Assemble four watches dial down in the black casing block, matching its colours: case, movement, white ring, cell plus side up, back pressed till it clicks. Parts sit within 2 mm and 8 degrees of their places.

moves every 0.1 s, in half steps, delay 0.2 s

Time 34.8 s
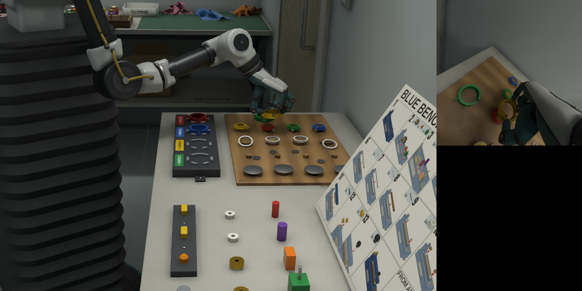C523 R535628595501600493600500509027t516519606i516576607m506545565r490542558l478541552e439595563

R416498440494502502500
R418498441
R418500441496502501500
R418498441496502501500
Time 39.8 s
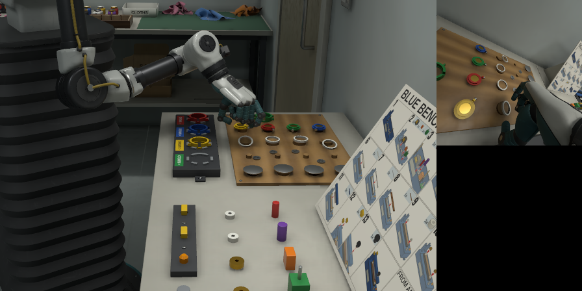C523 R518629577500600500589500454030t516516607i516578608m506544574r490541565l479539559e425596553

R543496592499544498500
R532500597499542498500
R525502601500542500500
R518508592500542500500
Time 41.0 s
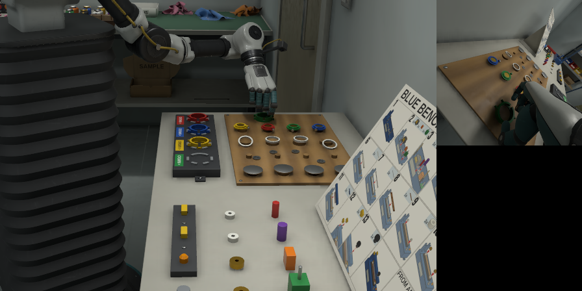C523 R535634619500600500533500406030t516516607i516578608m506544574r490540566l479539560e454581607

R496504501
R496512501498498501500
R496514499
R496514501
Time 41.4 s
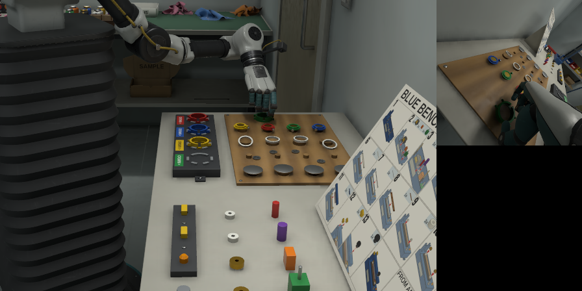C523 R534635619500600500533500406030t516516607i516578608m506544574r490540566l479539560e454581607

R498510501
R498506501
hold
hold
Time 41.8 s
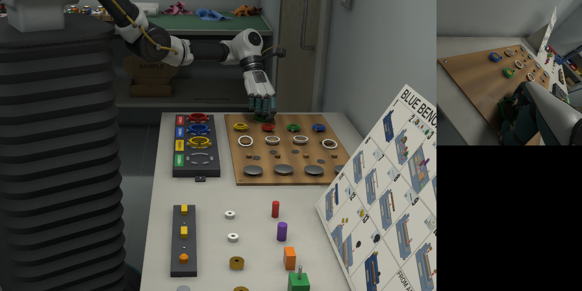C523 R534638619500600500534500406030t516516607i516578608m506544574r490540566l479539560e454581607

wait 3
R496496499
R493496498
hold
hold
R498496501
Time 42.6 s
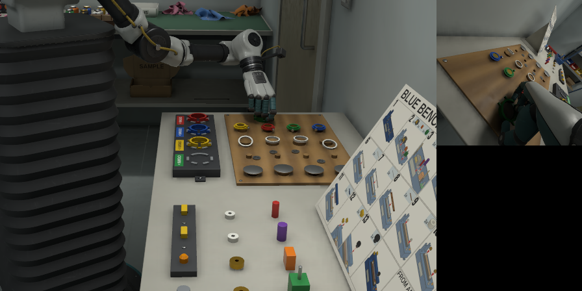C523 R534639619500600500534500406030t516516607i516578608m506544574r490540566l479539560e454581606

Rt500502499i500496500
R498496501500498500500t500504499i500495500
R500496500t501506499
Rt500503499i500499499
R498496501500498500500t500505499i500497498m500500497r500500497l500501498
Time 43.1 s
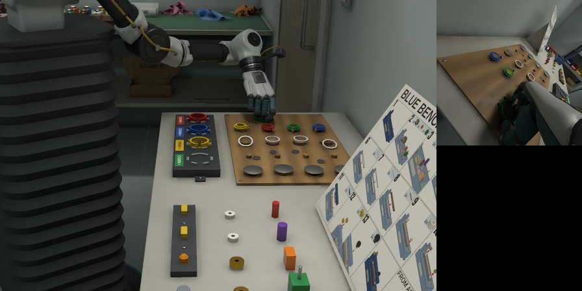C523 R534639619500600500535500406028t516517607i516577608m506544574r490540566l479539560e454581606

Rt500504499l501500497
R498498501499498498500i500495499m500500497r500500497l501500497
R498496501499498498500m500500497r500500497l501501497
R496496501500498500500
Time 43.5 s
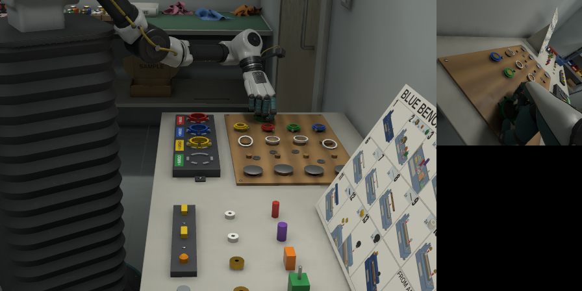C523 R534638618499600500536500407027t516519606i516577607m506544572r490540564l479539558e454581606

R496490501m500500497r500500497l500500498
R498482499i501496499m500500497r500500497l500500498
R494470493
R487460483m500500497r499501498l500501498
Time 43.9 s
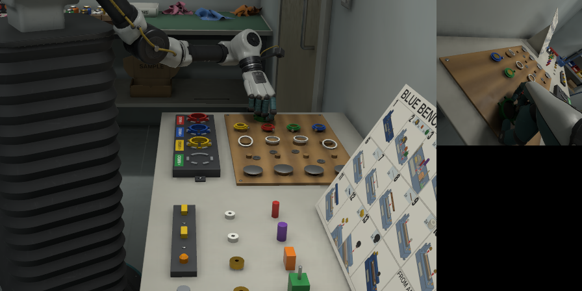C523 R534638619500600500537500407027t516519606i516577607m506544569r490540561l479540555e453582606

R475458459
R462464436
R453476417500498500500r500502499l500501500
R449486410501498498500
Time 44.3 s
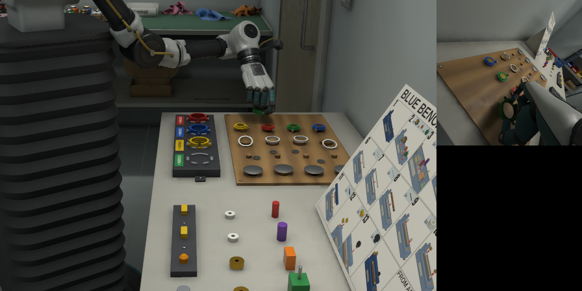C523 R532631614500600500537500407027t516519606i517577607m506544565r490541558l479540553e450585603

R447494409
R447496409501498496500
R446496407501498496500
R447498409501498496500
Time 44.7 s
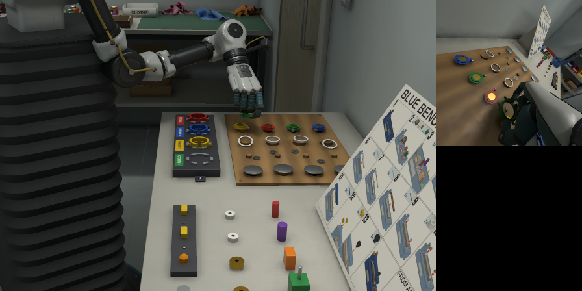C523 R522628596501600501538500408027t516519606i517577607m506544565r490542557l478541552e438594588

R447498409501498496500
R449498408502498493500
R448498406502498493500
R448498406501498496500
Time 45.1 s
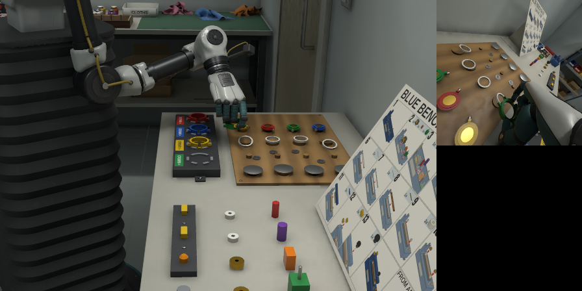C523 R511628576505600502540500408027t516519606i517577607m506544565r490543557l478541552e426598566

R449496408501498496500
R449496410501496496500
R454500421501496496500
R462504436503498495500
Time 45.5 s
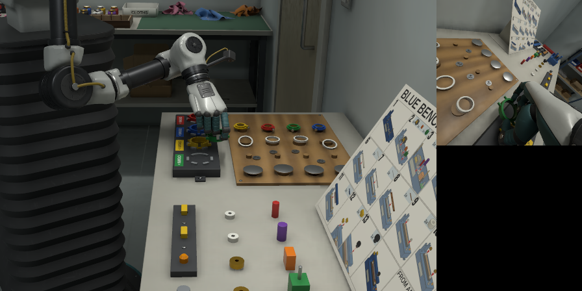C523 R500628555509599504541500409027t516519606i517577607m506544565r490543557l478541552e416591536

R472510456
R484514477
R494512491500500500500
hold
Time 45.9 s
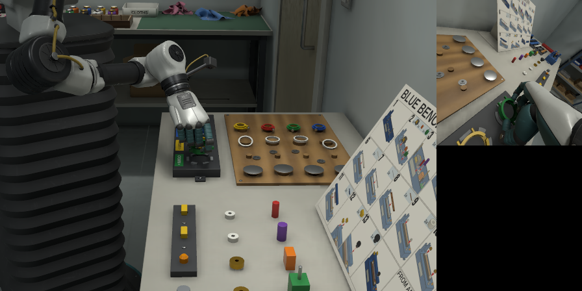C523 R491630540513599506543500410027t516519606i517577607m506544565r490543557l478541552e414570509

hold
hold
hold
hold
R503498505
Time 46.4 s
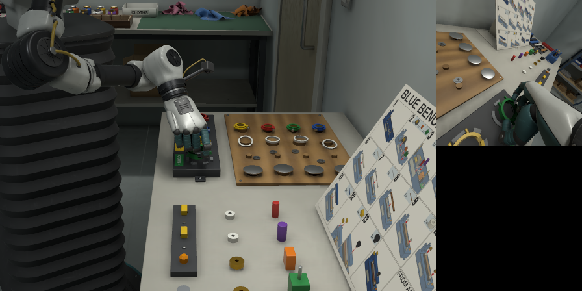C523 R491631539513599506543500410027t516519606i517577607m506544565r490543557l478541552e413569507

R504500507
hold
R501498504
hold
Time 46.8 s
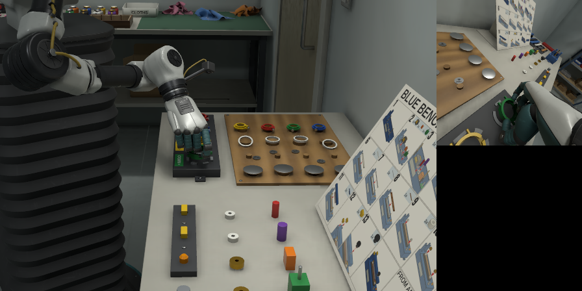C523 R491632539513599506543500410027t516519606i517577607m506544565r490543557l478541552e413570508

hold
R501500504499502498500
R502502506497506497500
R502506506497506497500
R502506506498504499500
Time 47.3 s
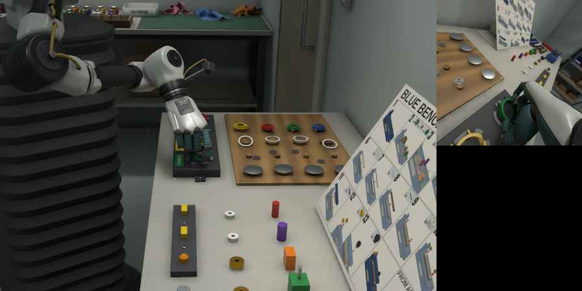C523 R491632539514599506542500409027t516519606i517577607m506544565r490543557l478541552e413570509

R501504504
R501504502
R498502501
R496498501
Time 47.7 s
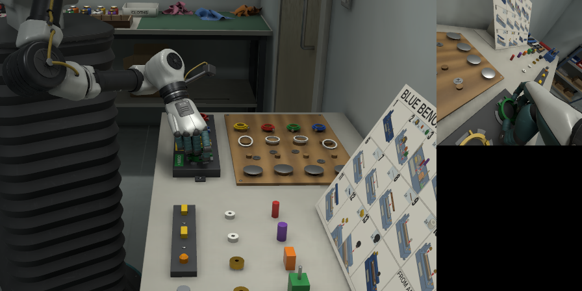C523 R491633540515599504540498408027t516519606i517577607m506544565r490543557l478541552e410575513

R497498503497500505500
R501500504495500512500
R503504505493500519500
R505504505493500519500
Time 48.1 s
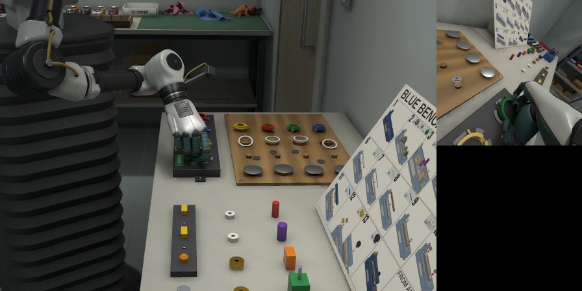C523 R491634539512599503540498408027t516519606i517577607m506544565r490543557l478541552e410575514

R503504505493500514500
hold
hold
hold
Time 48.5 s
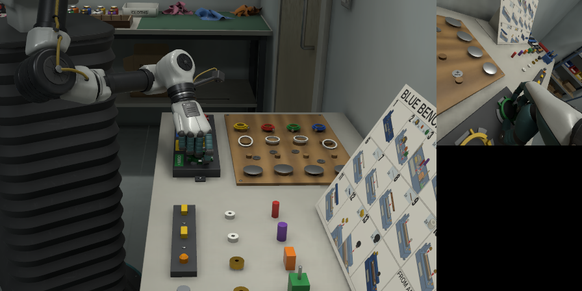C523 R491635540501600498540498408027t516519606i517577607m506544565r490543557l478541552e413580518

Rt501503501
Rt500501500i500498499
R501498502500498500500t500499500i500501500
Rt499499500i500502501
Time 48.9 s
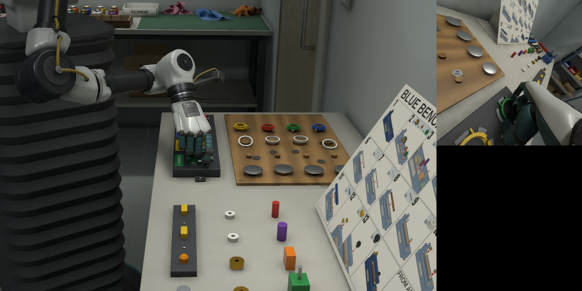C523 R491635539501600498540498408027t516519606i517577607m506544565r490543557l478541552e413580519

R501496502500498500500
R501486504t500499500
R502476506
R509470510
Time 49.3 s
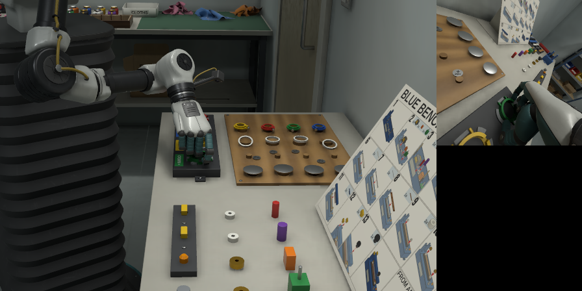C523 R491635539501600499542498409029t516518607i516579608m506544565r490543557l478541552e414579518

R520472520
R542478543500498500500
R562486562t500499500i500499499m500500503r500499502l500499502
R576492575m500500506r500498504l500498503
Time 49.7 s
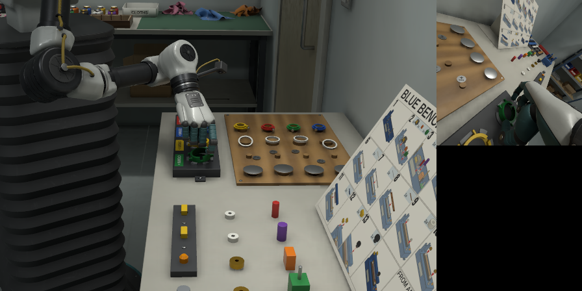C523 R494629542501600499542498409029t516517606i516579608m506544565r490543557l478541552e417579517

R584496581m500500506r500499504l500499502
R584498581502498499500m500500506r500500504l501498503
R581498580i499500500r500501503l501499503
R581498578m500500503r500500502l501499503
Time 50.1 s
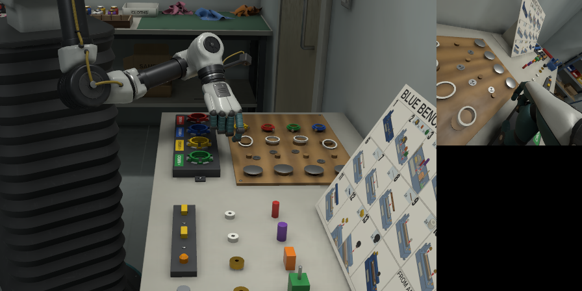C523 R510628558501600499542499409029t516517607i517578607m506544570r490541561l478540555e427593542

R583498579r500500502
R583496579l500500502
R581496580501498498500r500500502
R581496580r500499501
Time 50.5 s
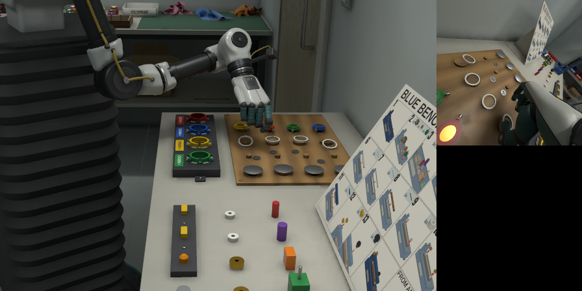C523 R528629574500600500543500410029t516517607i516578607m506544574r490541564l479539558e441595565

R578498574r500499501
R568502567
R554506554501498498500
R535512536
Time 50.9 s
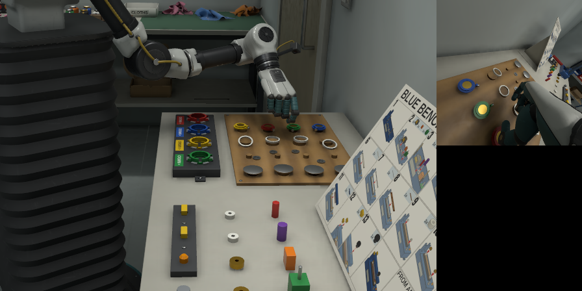C523 R546628591501600500544500410029t516517607i516578607m506544574r490540566l479539560e456587584

R519516518502500499500
R506512507
hold
hold
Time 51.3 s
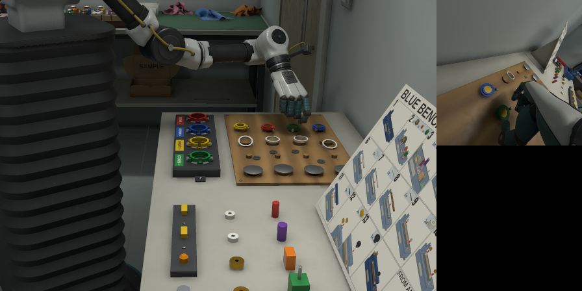C523 R553632598501600501544501410029t516517607i516578607m506544574r490540566l479539560e464580593

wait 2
R496496499
R493494498
hold
R496496499
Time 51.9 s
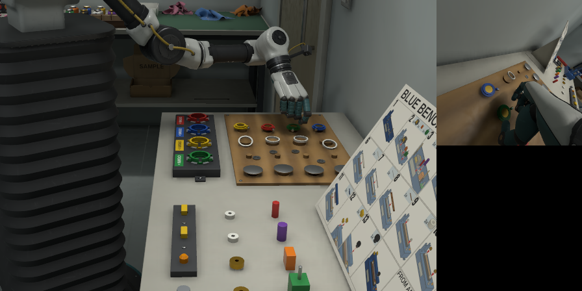C523 R553632598501600501544501410029t516517607i516578607m506544574r490540566l479539560e465580593

hold
hold
R499502502498500501500t500502500i501497500
R499510502496502501500t500505500i500495500
R499514502
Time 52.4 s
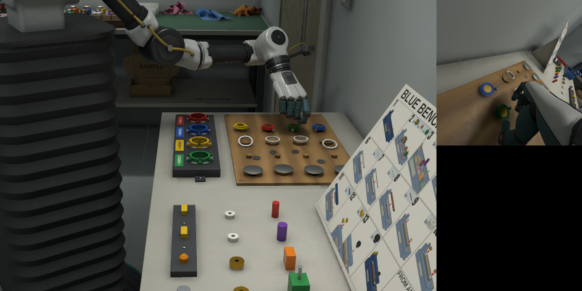C523 R553632597501600501544501410029t516517607i516578607m506544574r490540566l479539560e464580593

R499514502t500504500i500495500
R498510501i501495501
R496504501i500496500
R496500501t500501500
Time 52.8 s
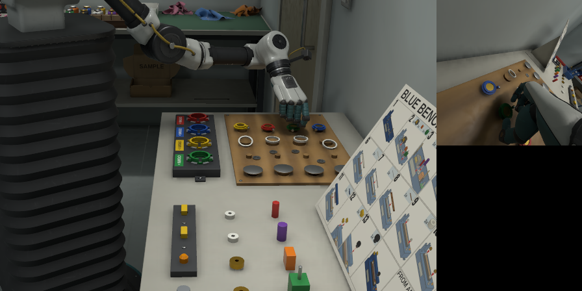C523 R553635598500600500544500410022t516521607i517573607m506544574r490540566l479539560e465579594

Rt501503500i500499500
R498496501t500501499i500497499m500500499r500500499l500500499
Rt501502500i500499500m500499500r500500501l501500500
Rt500501499i500498499m500500499r500500499l500500499
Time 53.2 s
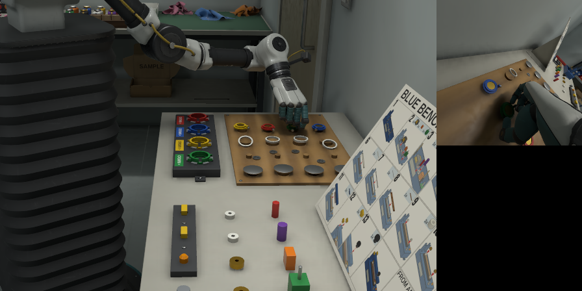C523 R553637598500600500544500410018t517524607i517569608m506544574r490540566l479539560e465579594

Rt501504500i501496500m500500501r500500501l500500501
R498496499500498500500
Rt500504501i500496501
R496498501500498500500t500501499i500499499r500500499l501501499
R496496501500498500500i500499499m500500497r500500497l501501498
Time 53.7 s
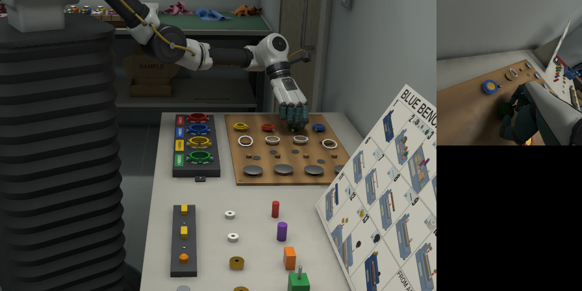C523 R553636598500600500544500410014t517526607i518566608m506544574r490540566l478539560e465579594

R496498501500498500500l501500497
R498496501500498500500t500503499i500497499m500500497r500500497l500500497
R498494501500498500500m500500497r500500497
R498488501m500500497r500501498l500501498
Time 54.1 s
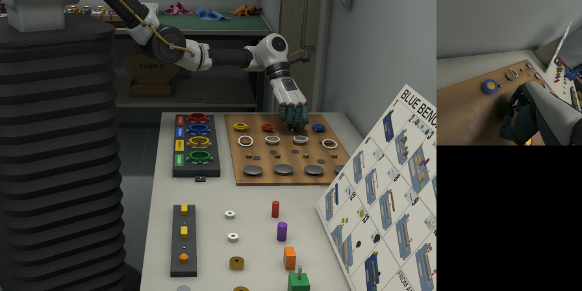C523 R553637598500600500545500411014t517526606i518566608m506544572r490540564l479539558e465579594

R496480499r500501498
R490470492500498500500
R479464483498496501500
R457466462496494499500
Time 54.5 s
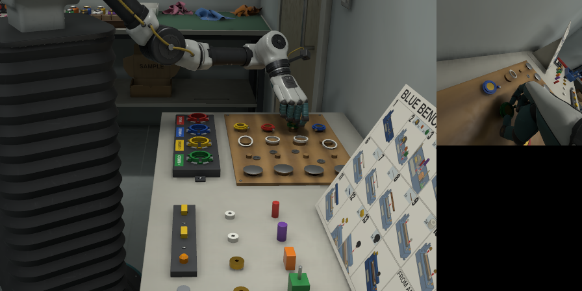C523 R553634597500600500546500411013t517527607i517566608m506544569r490541561l479540555e465580594

R435474443494494500500
R421486428494492500500
R417494423494492502500
R415496421494492502500
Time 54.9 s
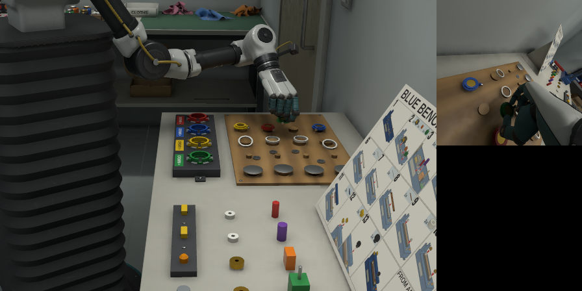C523 R543628588500600497550497414013t517527607i517566608m506544569r490541561l479540555e456587585

R415496423494492502500
R415498423494492500500
R415498423492494500500
R418496425492494502500
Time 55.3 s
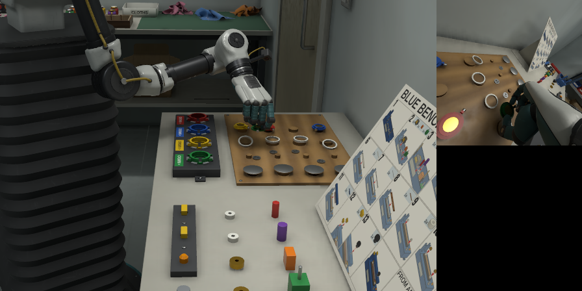C523 R525628571500600493556494417013t517527607i517566608m506544569r490541561l479540555e440595566

R418496425494492502500
R415498423494492502500
R418498425494492500500
R429498436494492500500
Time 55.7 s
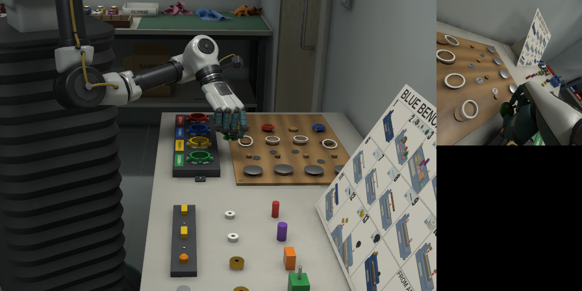C523 R507628554501599488560490421013t517527607i517566608m506544569r490541561l479540555e423594544

R440500448494494502500
R462502467494496502500
R479504483496496501500
hold
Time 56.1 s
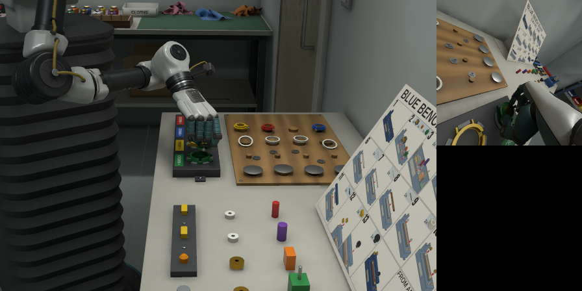C523 R492628540501599484564487424013t517527607i517566608m506544569r490541561l479540555e411582521

hold
R501498502
hold
hold
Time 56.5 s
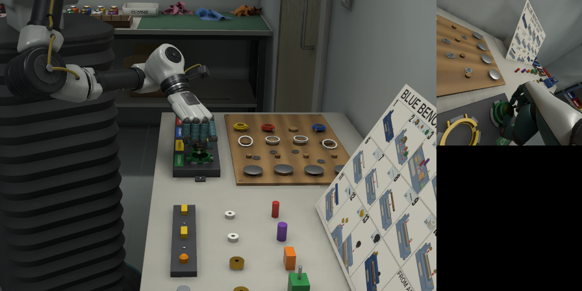C523 R491629539502599483565486426013t517527607i517566608m506544569r490541561l479540555e409579517

R501502504498492501500
R501504504500486500500
R501506504500490500500
R501506504500496500500
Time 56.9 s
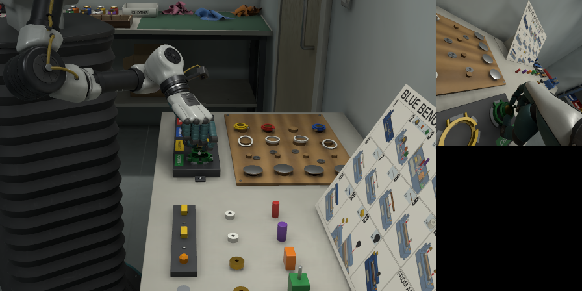C523 R491630538502598483568486428013t517527607i517566608m506544569r490541561l479540555e409578517

R501504504
R501502504
R502500506
R502498506502500499500
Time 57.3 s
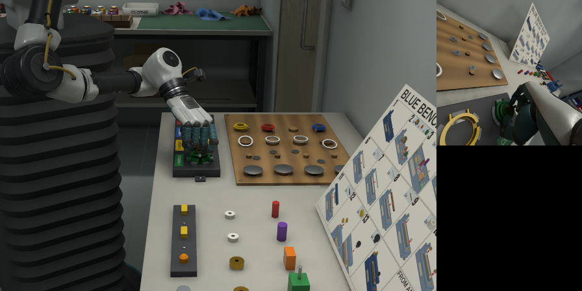C523 R491631538503599483570486430013t517527607i517566608m506544569r490541561l479540555e408577516

R501500504508500500500
R501502502519500501500
R501504498525500502500
R501504496527500501500
